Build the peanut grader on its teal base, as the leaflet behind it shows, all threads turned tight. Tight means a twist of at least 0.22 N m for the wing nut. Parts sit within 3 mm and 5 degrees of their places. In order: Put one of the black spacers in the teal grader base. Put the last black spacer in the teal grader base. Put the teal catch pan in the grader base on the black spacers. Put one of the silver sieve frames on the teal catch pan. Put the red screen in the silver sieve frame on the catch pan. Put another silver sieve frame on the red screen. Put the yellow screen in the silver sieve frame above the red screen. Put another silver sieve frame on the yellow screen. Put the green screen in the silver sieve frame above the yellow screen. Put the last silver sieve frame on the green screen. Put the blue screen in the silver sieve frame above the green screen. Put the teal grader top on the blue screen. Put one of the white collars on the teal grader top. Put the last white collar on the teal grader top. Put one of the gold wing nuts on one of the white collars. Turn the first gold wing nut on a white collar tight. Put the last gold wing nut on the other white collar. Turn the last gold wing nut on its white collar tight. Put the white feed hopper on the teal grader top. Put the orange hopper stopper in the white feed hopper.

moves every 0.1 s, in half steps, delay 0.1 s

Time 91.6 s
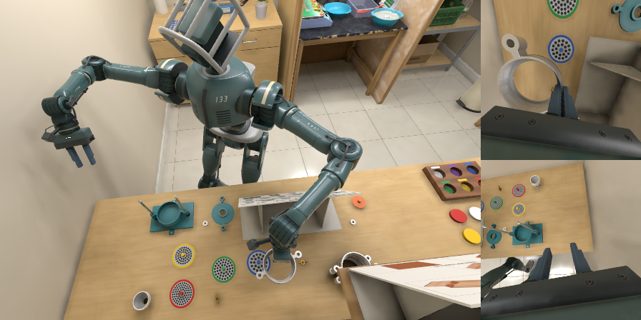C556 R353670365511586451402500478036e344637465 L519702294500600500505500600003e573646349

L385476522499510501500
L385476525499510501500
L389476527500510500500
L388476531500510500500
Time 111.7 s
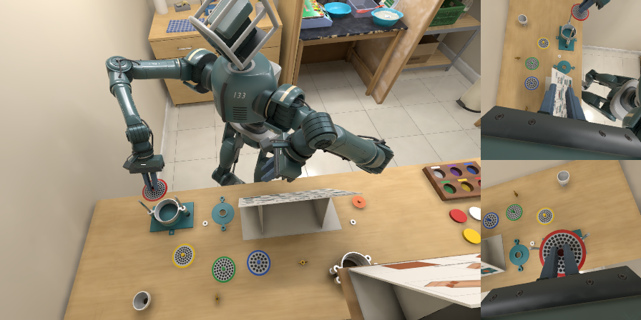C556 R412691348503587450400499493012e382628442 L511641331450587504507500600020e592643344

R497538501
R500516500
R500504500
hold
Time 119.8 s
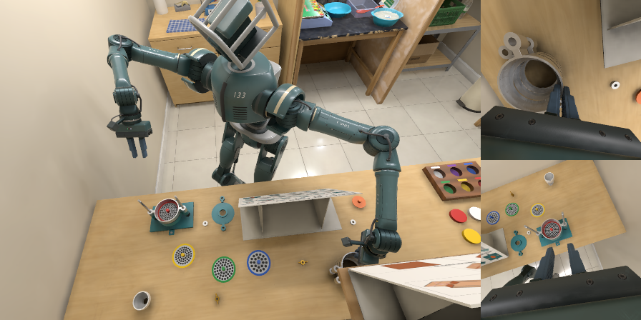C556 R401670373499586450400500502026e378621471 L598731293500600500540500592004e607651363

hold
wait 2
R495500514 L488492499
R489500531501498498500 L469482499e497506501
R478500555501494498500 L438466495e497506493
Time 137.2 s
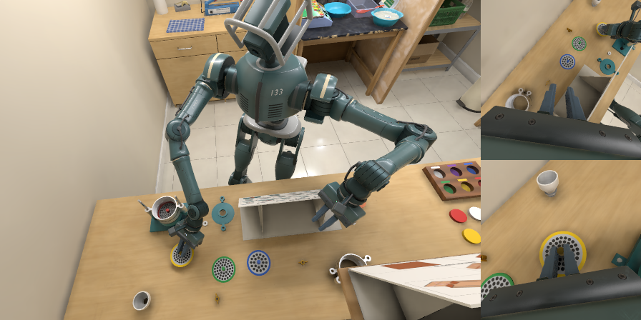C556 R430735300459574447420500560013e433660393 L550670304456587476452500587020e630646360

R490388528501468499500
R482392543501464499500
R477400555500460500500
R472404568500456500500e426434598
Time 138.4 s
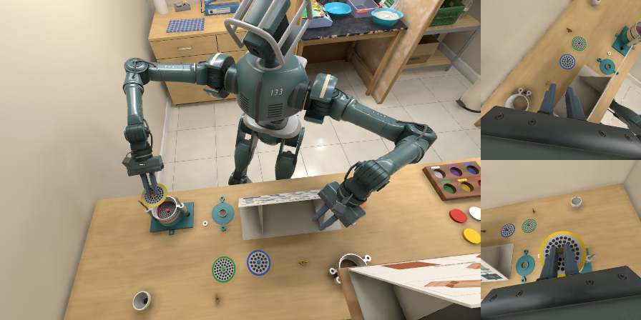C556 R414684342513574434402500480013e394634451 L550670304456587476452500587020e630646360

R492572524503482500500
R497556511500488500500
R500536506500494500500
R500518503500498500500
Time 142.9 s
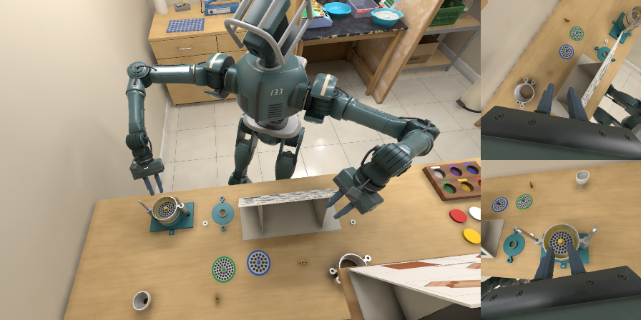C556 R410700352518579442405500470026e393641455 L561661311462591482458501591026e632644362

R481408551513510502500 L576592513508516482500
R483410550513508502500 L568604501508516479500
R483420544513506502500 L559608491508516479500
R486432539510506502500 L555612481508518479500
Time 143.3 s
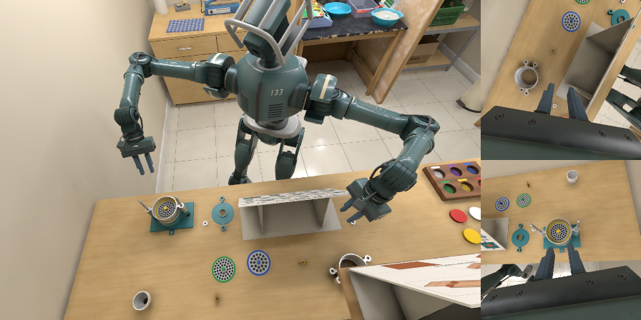C556 R405680364513585448403500476026e394637466 L577682313474596491469500595026e639648371

R491450526 L546610470505518479500
R493468517503500500500 L538608464504516480500
R495484510 L534608459504514480500
L528606454503514482500e470512460
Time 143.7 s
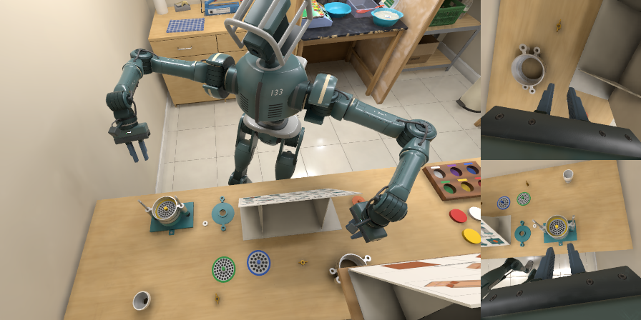C556 R403670369511586451402500478026e394635469 L587706306488599499482499598026e637651369

L521598455501512486500
L514582458499508490500
L507564469498506491500
L503542482499504493500
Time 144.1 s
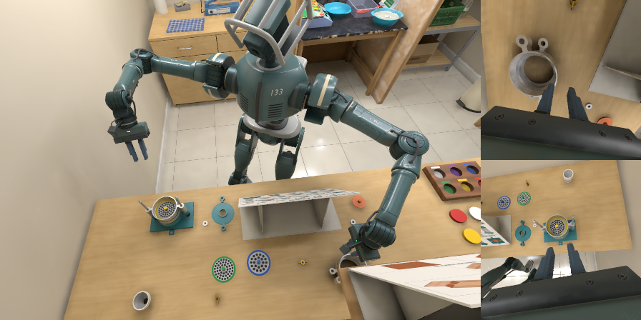C556 R403670369511587451402500478026e394635470 L592727296498600501490499599026e630655360

L502522493
L500506497
hold
hold
hold
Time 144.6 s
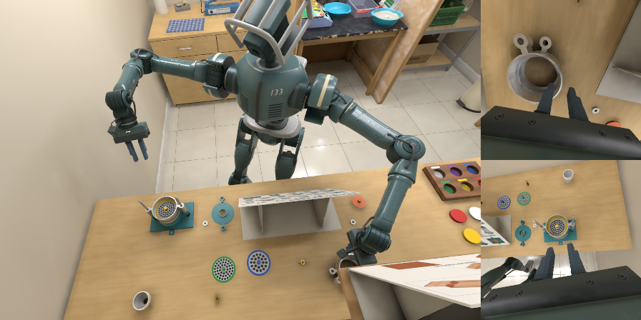C556 R403670369511587451403500478026e394635469 L592731295501600500491500600026e627657358

L500500500
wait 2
L499516501
L499530501500502503500
L499530501
L500522500500500500500
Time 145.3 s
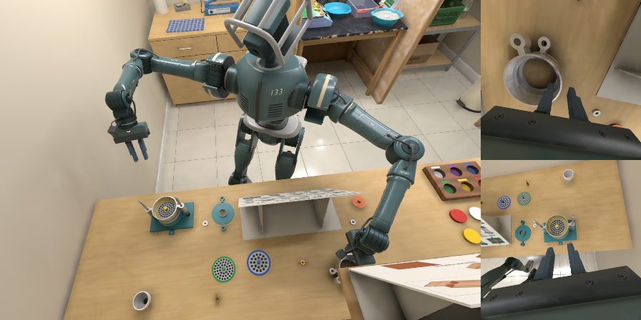C556 R403670369511587451403500478026e394635469 L592734295500600500492500600026e627658357

L500514500
hold
hold
L500500500500500500474
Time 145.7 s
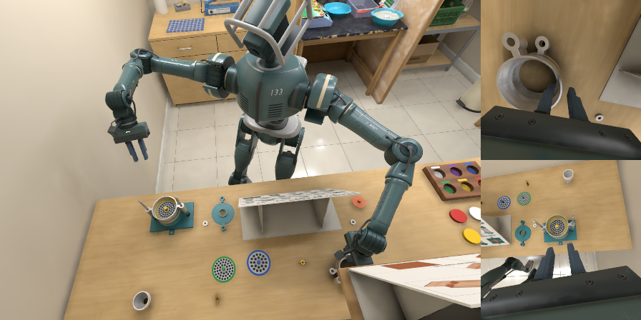C556 R403670369511587451403500478026e394635469 L592738295500600500492500600026e626659357

hold
hold
hold
hold
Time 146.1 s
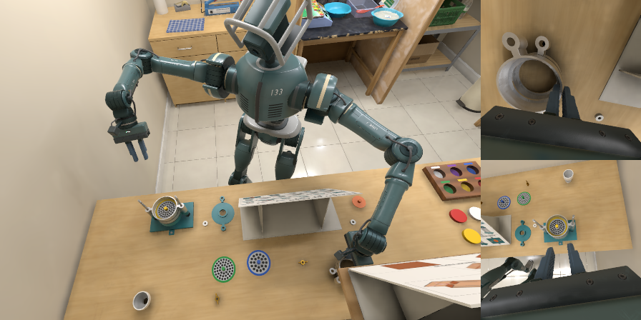C556 R403670369511587451403500478026e394635469 L592738295500600500492500600004e626659357

hold
hold
hold
L499484501
L494466505
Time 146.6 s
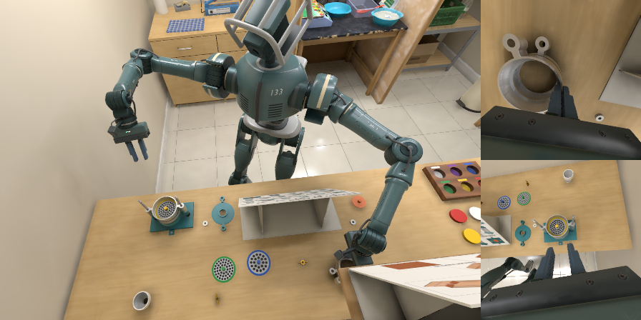C556 R403670369511587451403500478026e394635469 L592737295500600500492500600003e626659357

L474446513500504500500
L456434526500506500500
L447440531500506500500
L451456530500506500500
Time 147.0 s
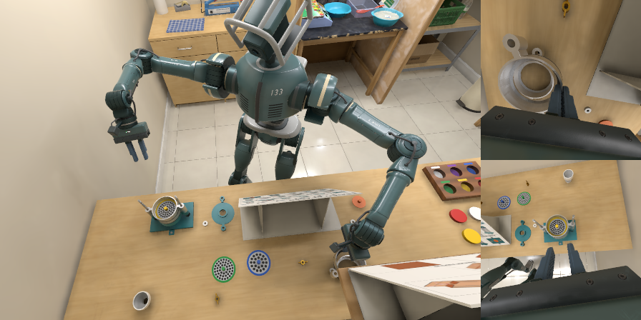C556 R403670369511587451403500478026e394635469 L585725299500600501495499600003e628656358

L463472522
L477484513499502501500
L490494506
L497498503
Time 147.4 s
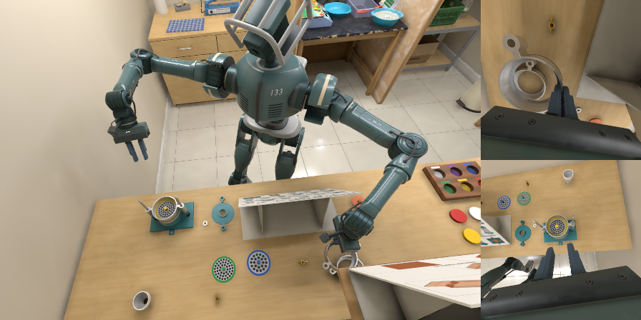C556 R403670369511587451403500478026e394635469 L578720303500600500497500600003e628655358

hold
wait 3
B502498496
B506492484
B512483469
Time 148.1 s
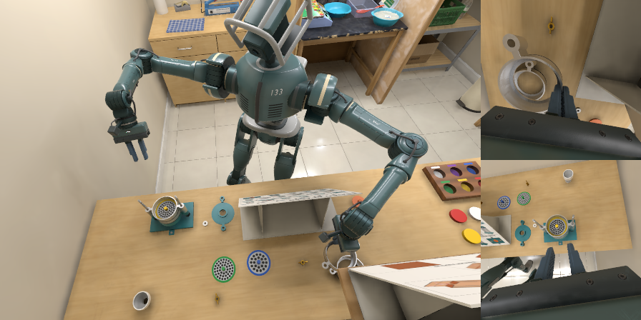C556 R403670370511587451402500478026e394635470 L577720303499600500498500600003e627655358

B517476456
B520471447
B521470444
L500498500498500499500 B520472448
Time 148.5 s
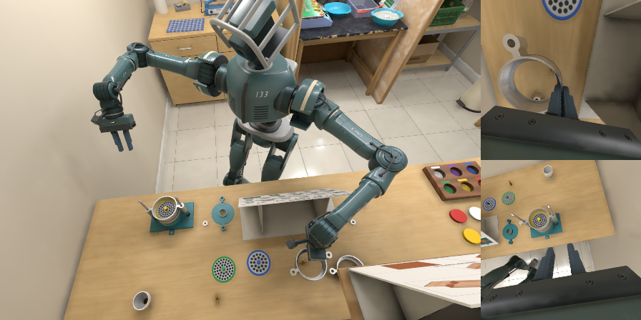C556 R382670384505587450400500491026e386635484 L546720296500600500510500599003e604655344

B516477457
B511485470
B505493485
hold
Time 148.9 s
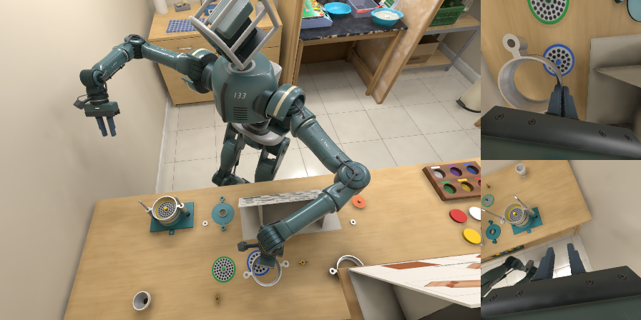C556 R362671402498586450400500504026e380635501 L513720293501600500524500597003e576655332

hold
hold
hold
hold
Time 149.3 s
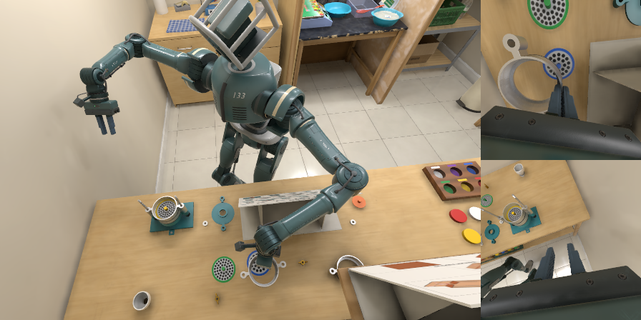C556 R362670403498587450400500504026e380635502 L512720293500600500524500597003e575655332

hold
L484490499
L463476498
L438460493
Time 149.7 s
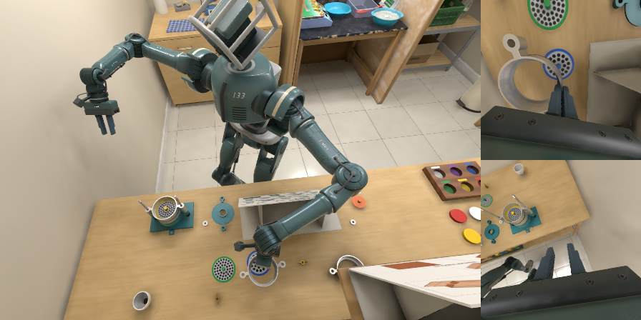C556 R362670403498587450400500504026e380635502 L511719293500600500524500597003e574655331

L416448491500502500500
L401442491
L398440496497502501500
L395444511497504501500
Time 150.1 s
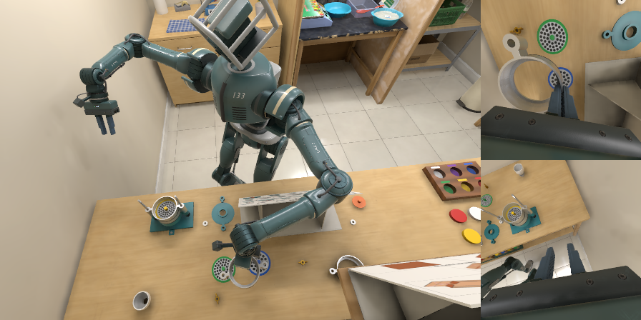C556 R362670403498587450400500505026e380635502 L494709291500600501525499597003e560653325

L395454530
L397462545500504500500
L396466557
L400472562499504502500e421480504
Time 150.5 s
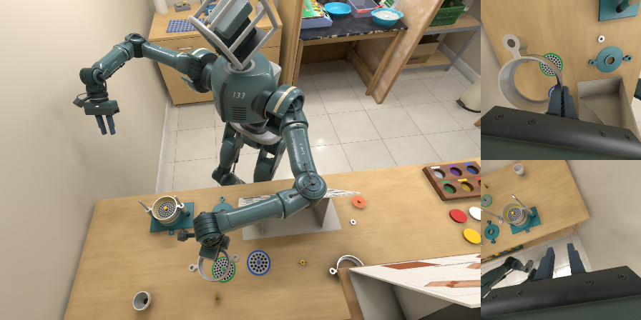C556 R362670403498587450400500505026e380635502 L470698297500600500528500596003e540650322

L403476566
L404478571499504502500
L406482575
L408482576500502500500
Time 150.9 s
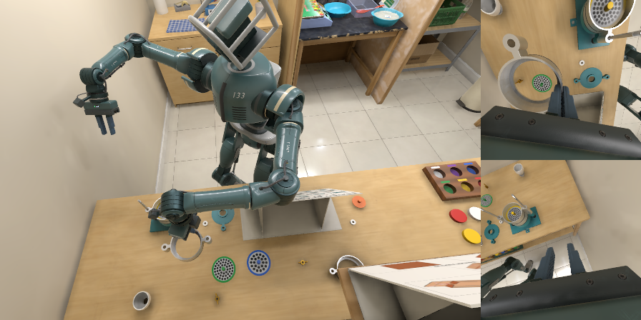C556 R362670403498587450400500505026e380635502 L448693312500600500530500595003e522647324

L407482578500504500500
L408484579
L413488579499502502500
L424490570499502502500
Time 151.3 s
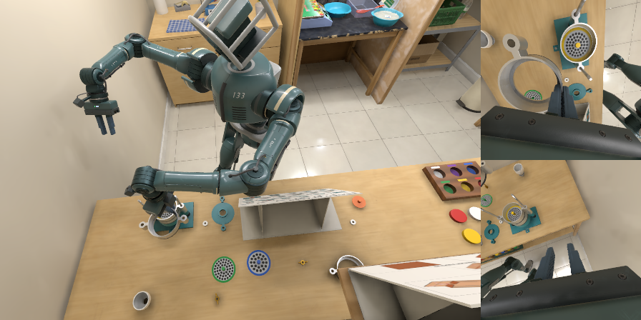C556 R362670403498587450400500505026e380635502 L428689329501600501532499595003e502644332

L440492556
L458494539499502502500
L475496524
L490498512
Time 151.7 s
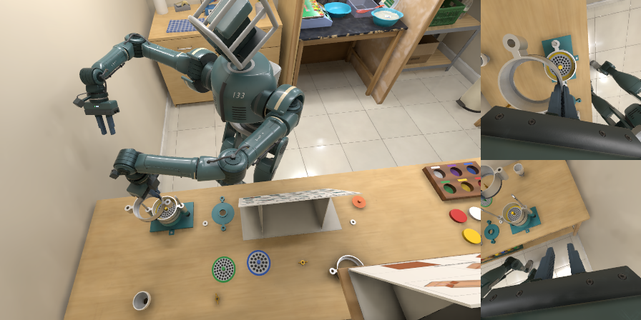C556 R362670403498587450400500505026e380635502 L414688342500600500533500594003e488643341

L498498503
hold
hold
hold
hold
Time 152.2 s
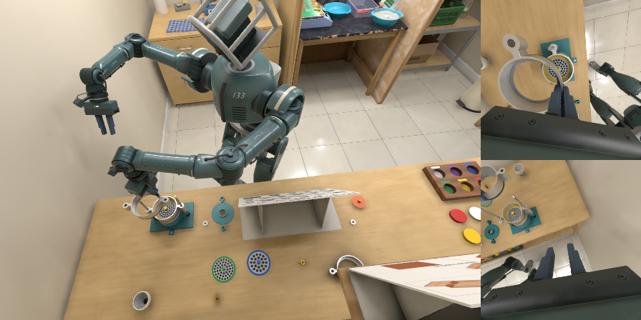C556 R362670403498587450400500505026e380635502 L413687344500600500534500594003e487643342

hold
L507506519500502500500
L514514540
L517516544500504500500
L515518536500504500500
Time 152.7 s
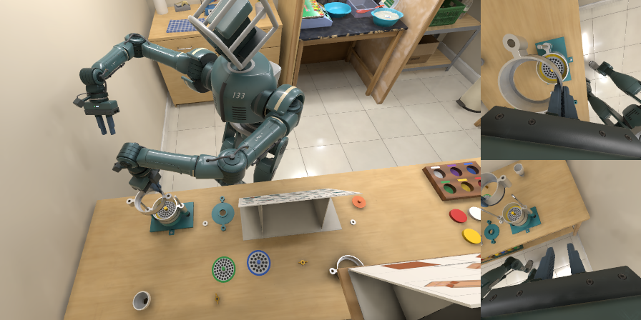C556 R362670403498587450400500505026e380635502 L415690349500600500535500594003e488644341

L509518523
L503516507
L500512500
L498512499
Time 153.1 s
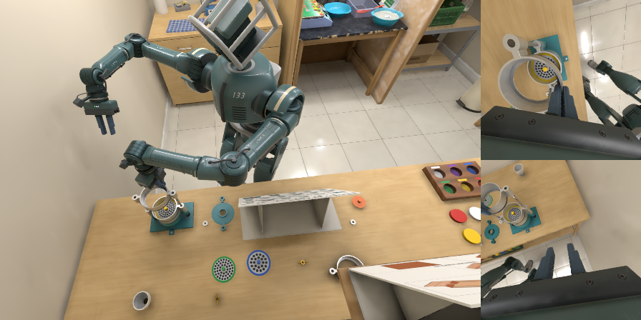C556 R362670403498587450400500505026e380635502 L416693353500600501536500593003e490646340

hold
L500502500
hold
hold
L500510500
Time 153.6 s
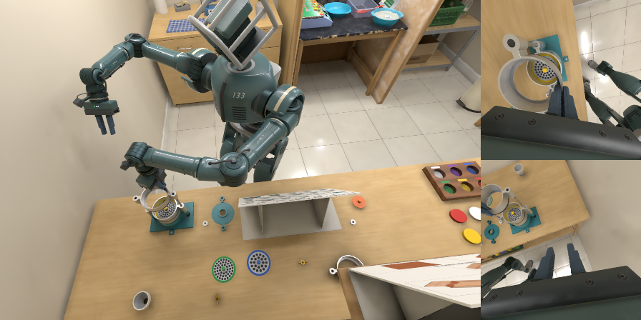C556 R362670403498587450400500505026e380635502 L416695353500600501536500593003e490647340

L500524500
L500542500
L500556500
L500562500
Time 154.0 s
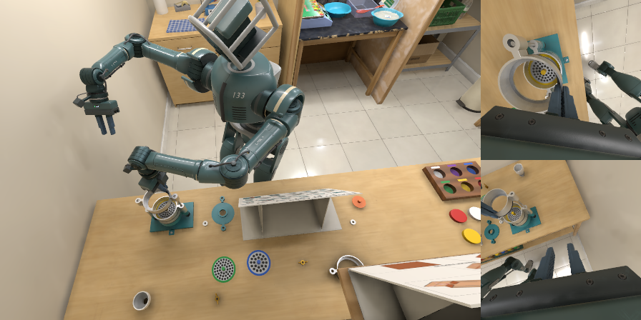C556 R362670403498587450400500505026e380635502 L416702353500600501536500593003e490649339

L500554500
L500546500
L500534500
L500522500
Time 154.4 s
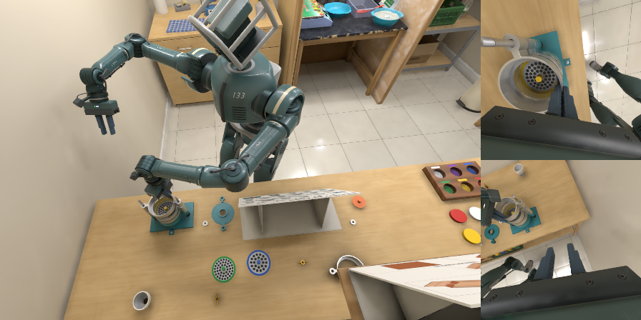C556 R362670403498587450400500505026e380635502 L416714353500600501536500593003e490656340

L500512500
L500506500
hold
hold
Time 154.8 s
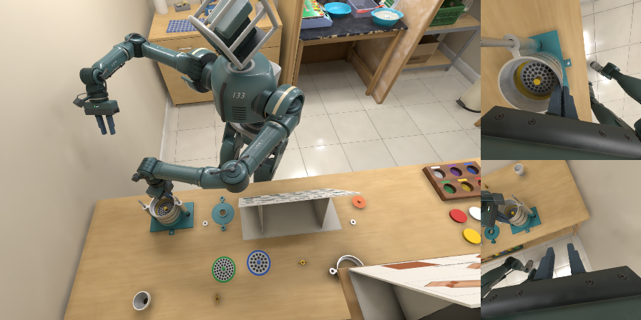C556 R362670403498587450400500505026e380635502 L416716353499600500536500593003e490657340

L500500500500500500517
hold
hold
hold
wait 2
